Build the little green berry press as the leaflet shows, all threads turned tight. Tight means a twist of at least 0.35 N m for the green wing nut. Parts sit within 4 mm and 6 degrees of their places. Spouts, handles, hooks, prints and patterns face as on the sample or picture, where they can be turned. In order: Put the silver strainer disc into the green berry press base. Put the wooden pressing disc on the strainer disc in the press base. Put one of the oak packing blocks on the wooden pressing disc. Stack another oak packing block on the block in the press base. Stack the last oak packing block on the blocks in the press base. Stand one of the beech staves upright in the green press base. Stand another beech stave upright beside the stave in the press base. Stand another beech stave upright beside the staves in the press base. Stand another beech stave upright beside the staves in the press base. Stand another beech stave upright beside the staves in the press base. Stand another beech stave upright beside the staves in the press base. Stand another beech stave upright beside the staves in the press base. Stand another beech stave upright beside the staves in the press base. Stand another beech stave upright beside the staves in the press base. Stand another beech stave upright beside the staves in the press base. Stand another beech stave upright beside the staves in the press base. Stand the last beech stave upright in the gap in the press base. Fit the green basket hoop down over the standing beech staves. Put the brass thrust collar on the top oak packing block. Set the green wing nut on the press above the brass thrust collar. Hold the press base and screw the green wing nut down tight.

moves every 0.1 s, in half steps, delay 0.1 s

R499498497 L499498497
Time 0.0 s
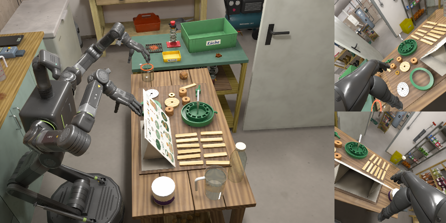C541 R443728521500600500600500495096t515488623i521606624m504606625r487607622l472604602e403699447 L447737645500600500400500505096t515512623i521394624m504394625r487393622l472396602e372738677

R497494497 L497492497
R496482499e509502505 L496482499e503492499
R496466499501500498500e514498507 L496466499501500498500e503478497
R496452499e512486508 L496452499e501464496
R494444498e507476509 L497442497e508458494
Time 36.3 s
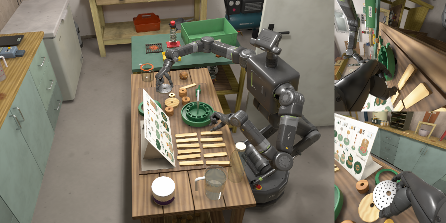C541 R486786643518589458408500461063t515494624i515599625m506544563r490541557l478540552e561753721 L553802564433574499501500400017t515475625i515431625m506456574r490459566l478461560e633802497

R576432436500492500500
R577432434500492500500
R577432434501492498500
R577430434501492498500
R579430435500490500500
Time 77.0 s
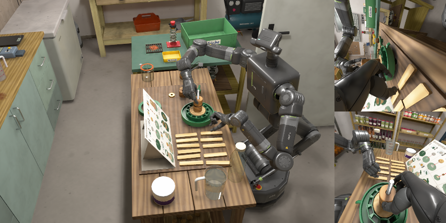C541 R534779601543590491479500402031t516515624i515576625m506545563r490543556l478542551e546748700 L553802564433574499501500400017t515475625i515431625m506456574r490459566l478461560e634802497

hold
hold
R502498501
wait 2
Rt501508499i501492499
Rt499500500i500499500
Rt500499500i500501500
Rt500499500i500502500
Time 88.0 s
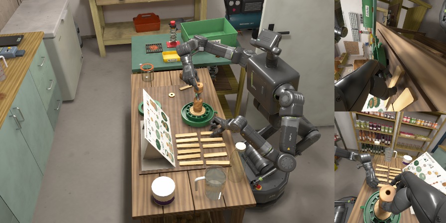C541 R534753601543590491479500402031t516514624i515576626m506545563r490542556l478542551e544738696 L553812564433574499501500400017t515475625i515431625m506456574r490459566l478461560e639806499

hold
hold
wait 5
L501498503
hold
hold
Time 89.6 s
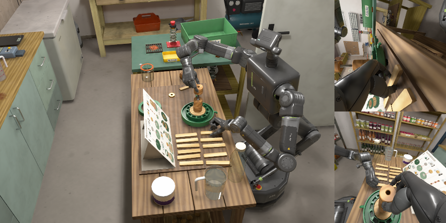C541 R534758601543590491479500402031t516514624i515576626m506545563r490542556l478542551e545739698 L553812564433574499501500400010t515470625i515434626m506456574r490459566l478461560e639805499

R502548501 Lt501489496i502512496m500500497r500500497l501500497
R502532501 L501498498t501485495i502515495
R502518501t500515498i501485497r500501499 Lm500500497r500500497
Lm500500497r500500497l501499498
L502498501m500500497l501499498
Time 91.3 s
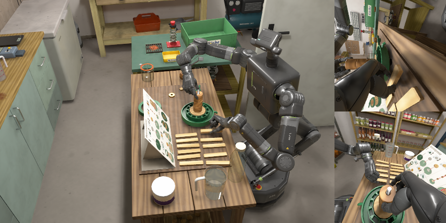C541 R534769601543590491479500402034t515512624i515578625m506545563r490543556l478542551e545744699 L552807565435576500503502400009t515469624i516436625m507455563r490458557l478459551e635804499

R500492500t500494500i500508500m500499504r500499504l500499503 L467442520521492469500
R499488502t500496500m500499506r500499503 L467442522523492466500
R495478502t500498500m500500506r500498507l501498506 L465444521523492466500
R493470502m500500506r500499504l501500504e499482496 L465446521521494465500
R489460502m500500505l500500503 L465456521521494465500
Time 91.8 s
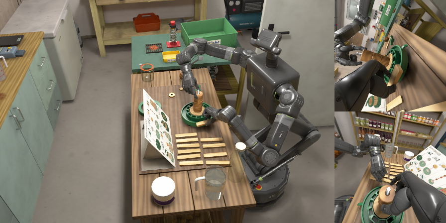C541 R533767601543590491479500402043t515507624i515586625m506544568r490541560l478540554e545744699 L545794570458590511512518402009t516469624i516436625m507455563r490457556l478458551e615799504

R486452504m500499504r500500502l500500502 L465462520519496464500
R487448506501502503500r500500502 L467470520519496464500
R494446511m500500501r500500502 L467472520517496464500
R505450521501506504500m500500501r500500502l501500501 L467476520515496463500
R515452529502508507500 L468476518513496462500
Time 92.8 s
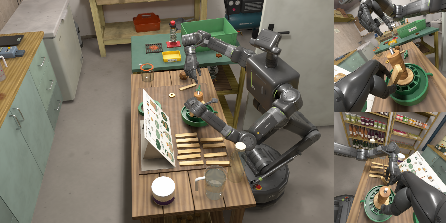C541 R537745614532594488466500406043t515507624i515586625m506543574r490541566l478539560e554732710 L529780582522590536536527411009t516469624i516436625m507455563r490457556l478458551e587781520

R535474534503512510500 L479490512506494460500e470460525
R524480523502508505500 L481494510506494460500e470460523
R516486514503504503500 L482494508503494461500e474460525
R509492505 L483498507503492461500
L485500507501492460500
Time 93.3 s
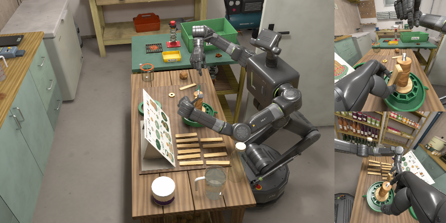C541 R543740621525596489459500409043t515507624i515586625m506543574r490541566l478539560e558730715 L525778585550576542549515414009t516469624i516436625m507455563r490457556l478458551e581772527

L486506510501492462500
L487510512501492468500
R504498499 L488514517500494477500
L486516521501496485500
L487512519e485476529
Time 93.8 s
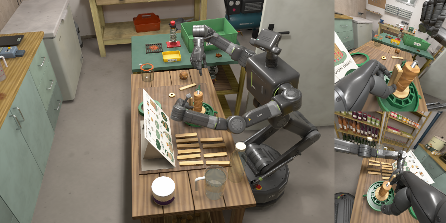C541 R543740621525596489459500409043t515507624i515586625m506543574r490541566l478539560e558730715 L521780588566559546556501417009t516469624i516436625m507455563r490457556l478458551e576767536

L491510514e491480518
L497502508e492488510
hold
hold
L503498497
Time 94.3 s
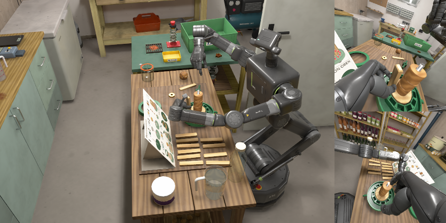C541 R543740621525596489459500409043t515507624i515586625m506543574r490541566l478539560e558730715 L519782591567558546556500417009t516469624i516436625m507455563r490457556l478458551e575765539

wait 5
R503498497
L505496498
hold
hold
hold
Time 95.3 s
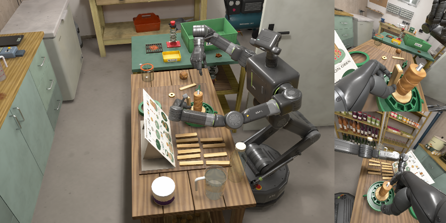C541 R543740621525596489459500409043t515507624i515586625m506543574r490541566l478539560e558730715 L519782591567558546557501418009t516469624i516436625m507455563r490457556l478458551e575765538

L503500499
L503504497
L504508495e496494499
L504510495498500499500e499492497
L502510494e498492499
L503512497e499498502
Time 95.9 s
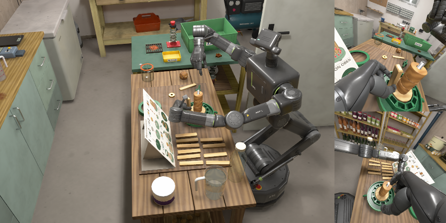C541 R543740621525596489459500409043t515507624i515586625m506543574r490541566l478539560e558730715 L519784590567558546557500418009t516469624i516436625m507455563r490457556l478458551e576765537

L503508497e499498502
L503504499e499496502
hold
hold
hold
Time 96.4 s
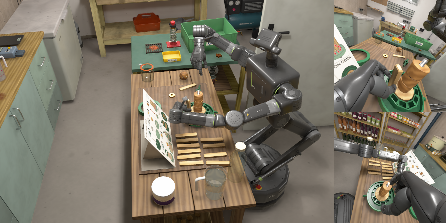C541 R543740621525596489459500409043t515507624i515586625m506543574r490541566l478539560e558730715 L519786590567558546557500418009t516469624i516436625m507455563r490457556l478458551e576764537

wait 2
L504500499
L506504500499500502500
L508510501498500506500
L508516501495500507500
L508518501495500507500
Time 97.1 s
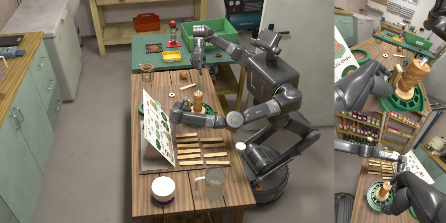C541 R543740621525596489459500409043t515507624i515586625m506543574r490541566l478539560e558730715 L520787590566560545557500418009t516469624i516436625m507455563r490457556l478458551e576766536

L508518503495500507500
L506512502496500505500
L504508501497500503500
L504502499
L504500499
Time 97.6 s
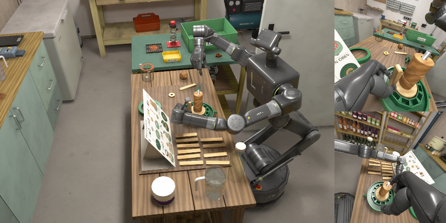C541 R543740621525596489459500409043t515507624i515586625m506543574r490541566l478539560e558730715 L520792591563564543557499418009t516469624i516436625m507455563r490457556l478458551e577769534

hold
hold
hold
R505502493501500503500t500505500i501495500 Lt501493498i501507498
R505508485502498505500t500511500i501489500 Lt499500500i500501500
R508516473503496510500t499511500i500488500 Lt500501500i500499500
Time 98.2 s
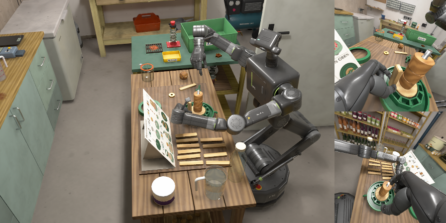C541 R543740620525596489459500409041t515508624i515585625m506543574r490541566l478539560e558730714 L521792591563564543557499418009t516469624i516436625m507455563r490457556l478458551e578769533

R508526465506494513500t500510500i500488500 Lt500502500i500498500
R510536453507492517500t500509500i500495500 Li500498500
R511542445507490522500t500503500i500495500 Lt500502500i500498500
R513548439508490524500t500501499i500495499m500500499 L499496496
R514550437508490524500t500501500i500498500m500501500 L494494492t500503500m500501505r500500503l500502504
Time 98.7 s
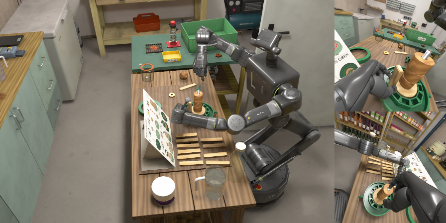C541 R544748611513599495464500407020t515523624i515571626m506543574r490541566l478539560e553729708 L521792591563564543557499418013t515472624i516433625m507455563r490457556l478458551e578769533

R514550437506490524500t500503500i500498500e475488451 L492488482m500502507r500501504l500501503
R514550437506488524500t501508499i501494499m500500499r500500499l501501498 L493482472499500502500t500502500m500502508r500502507l501502506
R514550437506488525500t500499500i500499500m500500501r500500501l501500500 L499470461497502508500m500500506r500501504l500500503
R515552435506488525500t500499500i500501500 L503460455493506513500m500500502r500499503l500500503
R514552437506490525500m500500501l500500501 L502452452487508519500m500500502r500500502l500500502
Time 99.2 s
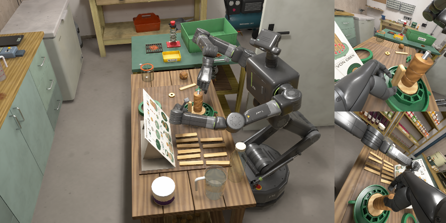C541 R546761596493600502473500404012t516527624i516565625m506544573r490541565l479539559e547726695 L518789586562566542556500417015t515475624i516432625m507457571r490459562l478460556e577765533

R513552439504490525500i499502500 L499444455482512526500i499500500m500500502r500500502
R515552440504490525500 L494440457480514531500
R514552441504490525500e485500423 L493440459482514534500r500501501l501500501
R513552441504488525500 L493440459482514534500r500501501
R513552439503488527500 L495440456482514534500
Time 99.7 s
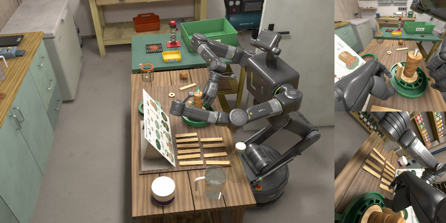C541 R548774581472596505482500402017t515524624i515569625m506544575r490541566l479539560e541726677 L516777574549583527548500412016t515475624i515431625m507457574r490459565l478460558e577754529

R513552439501488526500 L494442457483514534500r500500501l500501501e507448481
R513552441501490526500 L494442457485514535500
R512552443502490524500 L494442457485514535500
R513552441501490526500 L494442457485514535500
R512552443499488525500e507526422 L494442457485514535500
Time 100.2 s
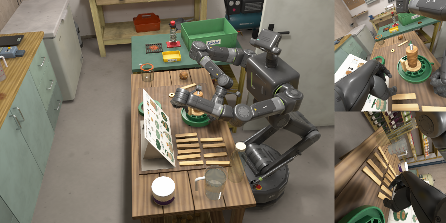C541 R549787566452587504492500400017t515524624i515569625m506544575r490541566l479539560e539730656 L513763563524597510537500407016t515475624i515431625m507457574r490460566l478461560e579743523

R511550445500488523500 L495444460487514536500
R510542453499490521500 L495448460490512535500
R509536463500494517500 L496452464490512533500
R505524474500494513500 L497464471491510524500
R503514484499496508500 L499474485495506515500
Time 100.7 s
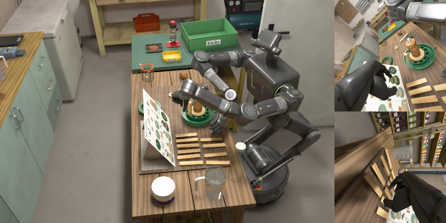C541 R551799552436577500500500400017t515524624i515569625m506544575r490541566l479539560e541737639 L510750551495600499526500404016t515475624i515431625m507457574r490460566l478461560e583736517

R502506494 L499488496497502508500
hold
L501498503
hold
hold
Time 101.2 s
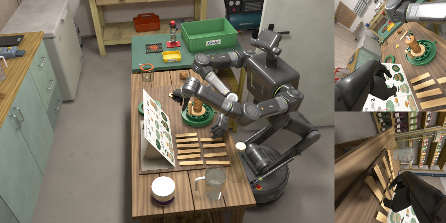C541 R551801550433574499502500400017t515524624i515569625m506544575r490541566l479539560e541738637 L509747549487599496524500403016t515475624i515431625m507457574r490460566l478461560e584735516

hold
hold
hold
R499498504 L501498504
L500498506
R501498504
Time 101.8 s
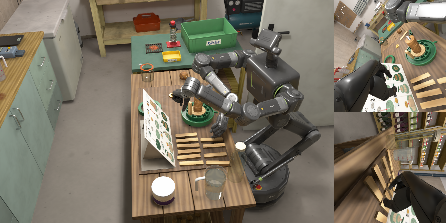C541 R551801550433574499502500400017t515524624i515569625m506544575r490541566l479539560e541738637 L509747549487599497524500403016t515475624i515431625m507457574r490460566l478461560e584735516

hold
hold
hold
R501504503
R501514503
R501528503
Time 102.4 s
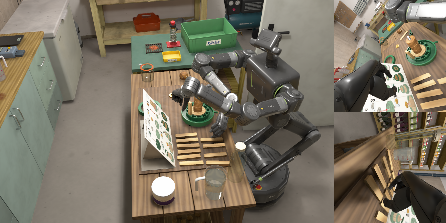C541 R551801550433574499502500400017t515524624i515569625m506544575r490541566l479539560e541739637 L509747549487599496524500403016t515475624i515431625m507457574r490460566l478461560e584735516

R504538501
R503542503e501526492
R503538503
R501526503
R501514503 L503498503
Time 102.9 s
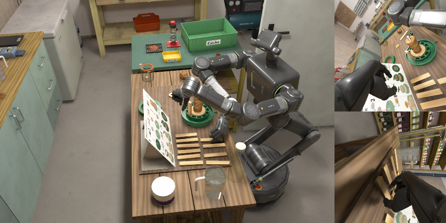C541 R551811551433574499502500400017t515524624i515569625m506544575r490541566l479539560e541745635 L509747549487599496524500403016t515475624i515431625m507457574r490460566l478461560e584735516

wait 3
R502498501
hold
hold
R501498503t500501500
hold
hold
Rt500504500i500496500
hold
Rt500504500i500496500
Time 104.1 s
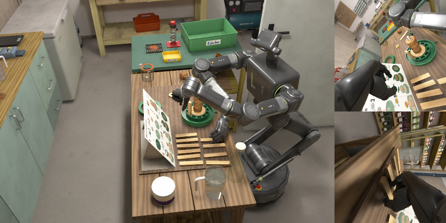C541 R551813551433574499502500400014t515526624i515567625m506544574r490541566l479539560e541746635 L509747549487599496524500403016t515475624i515431625m507457574r490460566l478461560e584735516

Rt500504500i500495500
Rt500504500
Rt500501500i500498500
Rt501507498i501493498m500500498r500500498l500500499
Rt501512496i502488496m500500497r500500497l501500497
R499494502t501514496i502487496m500500497
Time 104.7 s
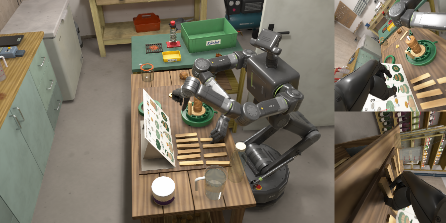C541 R551813550433574499502500400010t515529624i515564625m506544573r490541565l479539559e541746635 L509747549487599496524500403016t515475624i515431625m507457574r490460566l478461560e584735516

R501488503t501515496i502486496m500500497r500500497
R497472508499500497500m500500497r500500497l501500497
R493454514501500492500m500500497
R479436529502500484500m500500497r500500497e489448555
R469424546501498475500m500500497r500500497l500500498
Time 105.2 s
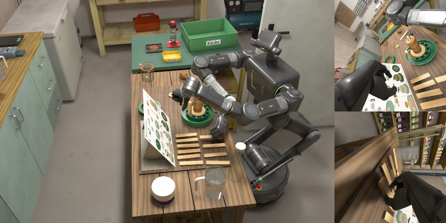C541 R550805553437578499502501400009t515530624i515563625m507544568r490540561l479539555e540740641 L509747549487599497524500403016t515475624i515431625m507457574r490460566l478461560e584735516

R460414560501498466500
R458412566501500462500m500500497r500501497l500501498
R456408563501500460500
R457410561501500460500
R458408559501498460500t502514496m500501498r499501499l500501499
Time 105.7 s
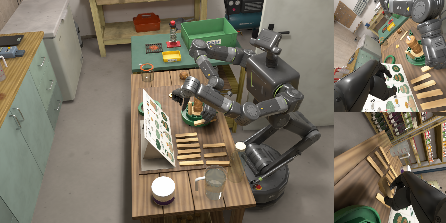C541 R540784568464593499503500400009t515530624i515563625m507544565r490541557l479540552e540727668 L509747550487599496524500403016t515475624i515431625m507457574r490460566l478461560e584735516

R458412557502498458500
R459410555502498458500
R464414553502498458500r500501499l500501499
R465420551502498458500
R465432549504498459500e499508508
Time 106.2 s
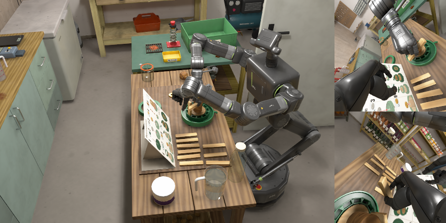C541 R532765581494600499504499400009t515530624i515563625m507545563r490542556l478542551e541727680 L509747550487599496524500403016t515475624i515431625m507457574r490460566l478461560e584735516

R469448546504498459500e497506497
R470464542504500459500e497510497
R471478541503500461500
R471494539503498461500
R473500535503498461500
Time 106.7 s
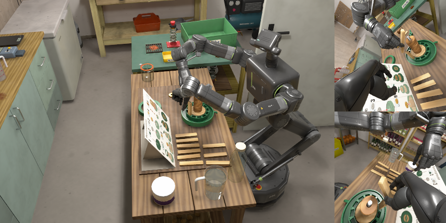C541 R525755592529596501505500400009t515530624i515563625m507545563r490542556l478542551e541729682 L509747550487599496524500403016t515475624i515431625m507457574r490460566l478461560e584735516

R473508533503498461500
R476516532503498461500
R479528531504498459500
R480548527504498459500e492540474
R481570525503498461500
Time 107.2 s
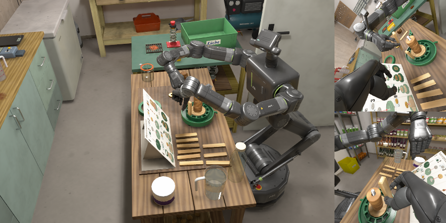C541 R519759600560580504507500400009t515530624i515563625m507545563r490542556l478542551e538738677 L509747550487599496524499403016t515475624i515431625m507457574r490460566l478461560e584735516

R483586519505498463500
R488592511503498467500
R494580500503500473500
R498558487502500484500
R503534480503500492500
